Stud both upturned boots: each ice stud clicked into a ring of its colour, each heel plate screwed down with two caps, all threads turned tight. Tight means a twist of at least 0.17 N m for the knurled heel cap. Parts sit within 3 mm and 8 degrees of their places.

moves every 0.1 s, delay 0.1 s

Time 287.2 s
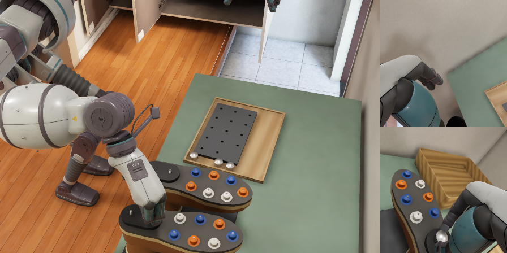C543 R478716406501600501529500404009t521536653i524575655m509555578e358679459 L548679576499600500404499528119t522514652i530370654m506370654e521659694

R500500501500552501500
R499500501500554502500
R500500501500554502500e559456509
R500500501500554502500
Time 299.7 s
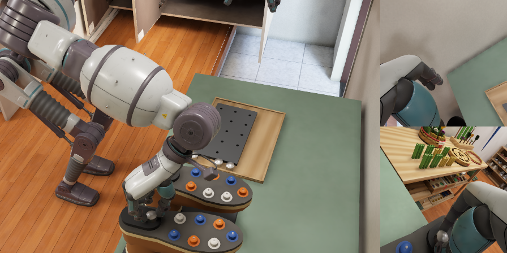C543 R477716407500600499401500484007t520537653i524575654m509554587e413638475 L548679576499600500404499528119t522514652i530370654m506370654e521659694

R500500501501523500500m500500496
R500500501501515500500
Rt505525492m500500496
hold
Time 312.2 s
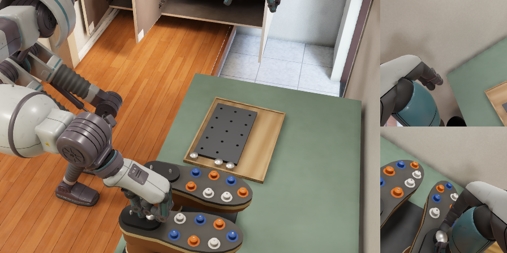C543 R478716406500600500592500461007t520537652i526575654m508554589e350665462 L548679576499600500404499528119t522514652i530370654m506370654e521659694

R499499501500534500500t504523493m500500496
R499499501500535500500t506522493m500500496e512444516
R499499501500536500500t507522493i502476491m501500496
R499499500500535500500
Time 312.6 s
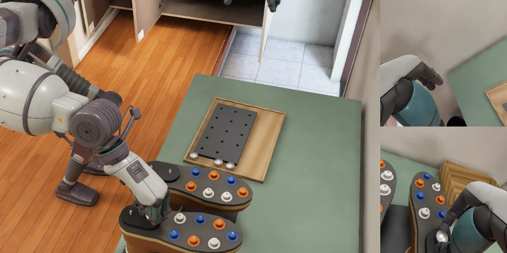C543 R478716406500600501562501421007t518538652i526576655m508554584e355643468 L548679576499600500404499528119t522514652i530370654m506370654e521659694

R500499500499523500500t508521494m500500496
hold
R499499500499502500500
Rt508522493m500501498
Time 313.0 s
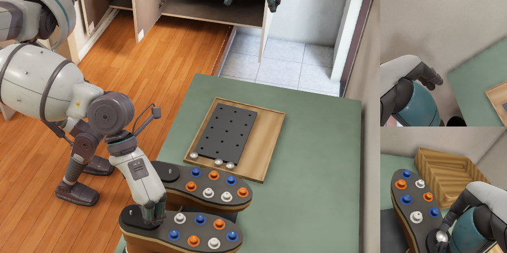C543 R478716406500600500544500410007t519537652i525575654m509554580e359637471 L548679576499600500404499528119t522514652i530370654m506370654e521659694

hold
R500499501500502500500
R500499501500513500500
R499499501500526500500
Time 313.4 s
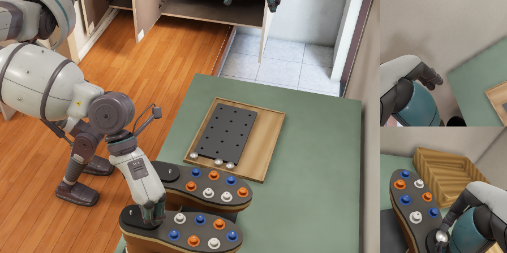C543 R477716406500600500537500407008t520537652i525575655m509555579e361635471 L548679576499600500404499528119t522514652i530370654m506370654e521659694

R500500501500534500500e537473512
R500500501500536500500
R499499501500536501500
R499500501500535501500
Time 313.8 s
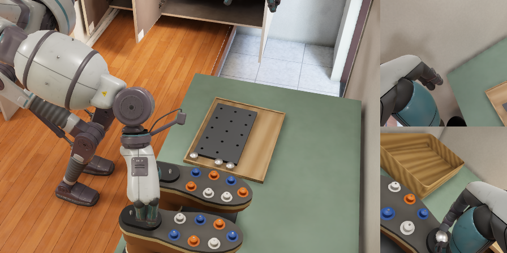C543 R477716406501600500488500401008t519537652i525575655m509555579e377626475 L548679576499600500404499528119t522514652i530370654m506370654e521659694

R500500501500523501500
R500499501500509501500t510523493i503477491
R499499501500502500500
hold
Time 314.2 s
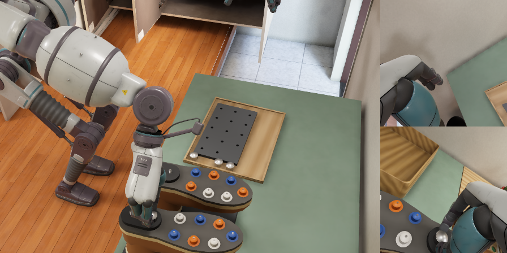C543 R477716406500600500468500405007t519537652i525575654m509555579e385624477 L548679576499600500404499528119t522514652i530370654m506370654e521659694

hold
R501499500500508500500
R501499500500516500500e522495506
R501499501500519501500
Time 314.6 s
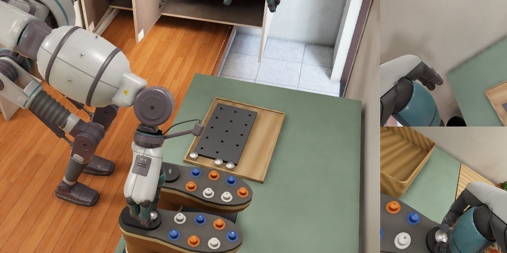C543 R477716406501600500458500409007t518537652i525575654m509555579e389623478 L548679576499600500404499528119t522514652i530370654m506370654e521659694

R501499501500518501500t512523493
R501499500500512500500
hold
Rt515523493i502478492
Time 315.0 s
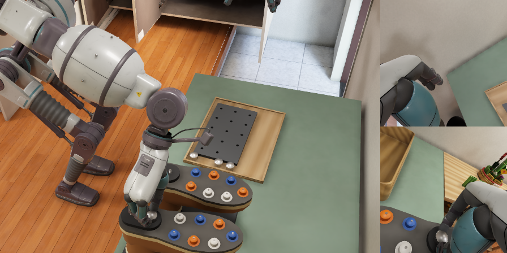C543 R477716406500600500443500418007t516538652i525575654m509555579e395623479 L548679576499600500404499528119t522514652i530370654m506370654e521659694

hold
R500499501
hold
R499499501500504500500t513528490i505474489
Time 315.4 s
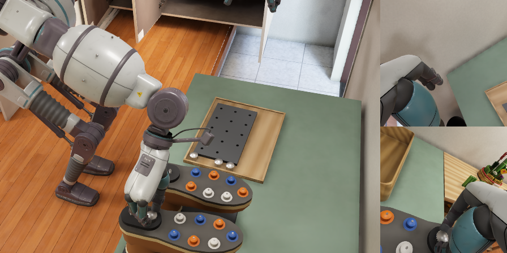C543 R477716406500600500444500417008t520537652i524575655m509555579e395623479 L548679576499600500404499528119t522514652i530370654m506370654e521659694

R499499501500510500500i505473489
R500499501500515501500t512529490
R501499500500516501500i502472488
R500499500500513500500
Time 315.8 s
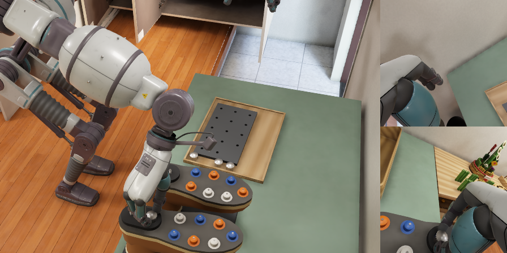C543 R477716406500600500430500428007t520538652i527575655m509555579e401624479 L548679576499600500404499528119t522514652i530370654m506370654e521659694

hold
Rt514529490
hold
hold
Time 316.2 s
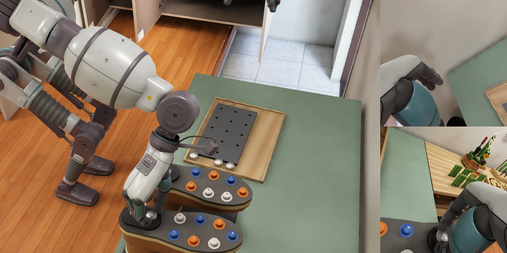C543 R477716406500600500427500432007t520538653i528574655m509555579e402624479 L548679576499600500404499528119t522514652i530370654m506370654e521659694

hold
Rt515529489
R499498500
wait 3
Rt508515496i499484494
Rt500500499i500499500
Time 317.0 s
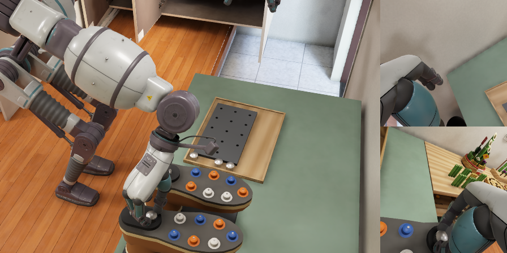C543 R477716407500600500427500432008t522537653i528575655m509555579e402624479 L548679576499600500404499528119t522514652i530370654m506370654e521659694

Rt500499500i500501500
Ri501501500
Rt501501500i500501500
Rt501500500i500501500
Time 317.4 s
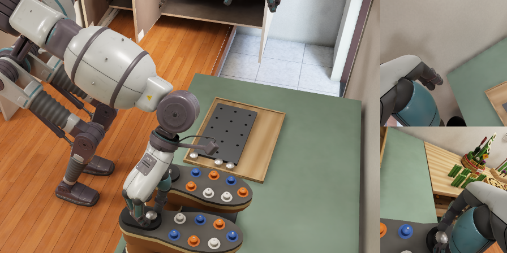C543 R477716406500600500426500432012t521534653i528577655m509555579e402624480 L548679576499600500404499528119t522514652i530370654m506370654e521659694

Rt501497500i500505500m500500501
Rt501495500i497508500m500499507
Ri496507500m500500507
Rt500499500i496504500m500500507
R500499500i497501499m500500507
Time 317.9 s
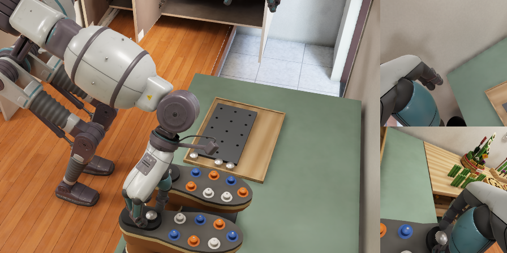C543 R477716406500600500426500432019t522530653i525584655m509555585e402624480 L548679576499600500404499528119t522514652i530370654m506370654e521659694

R500498500i498500500m500500506
R500495500i499500500m500500505
R500492500
R500488500
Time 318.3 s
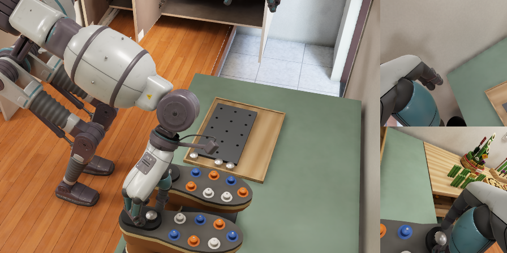C543 R477714406500600500426500432019t522531653i523585655m509555592e402623480 L548679576499600500404499528119t522514652i530370654m506370654e521659694

R500484500
R500482501
R500483501e494501497
R502485504500498500500e492503495
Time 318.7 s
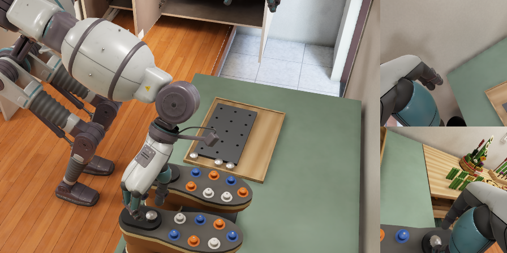C543 R477708407500600500426500432019t522531653i523585655m509555592e400622480 L548679576499600500404499528119t522514652i530370654m506370654e521659694

R506487508500495500500e494499499
R512491516500491500500
R517496523500487500500
R520500528500483500500
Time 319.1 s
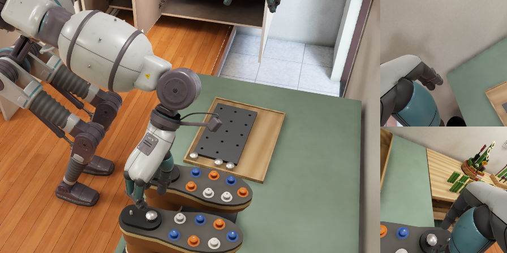C543 R481703411500600500433500426019t522531653i523585655m509555592e397620481 L548679576499600500404499528119t522514652i530370654m506370654e521659694

R521501530500482500500
R521502530500482500500
R521502530500482500500
R521502531500482500500
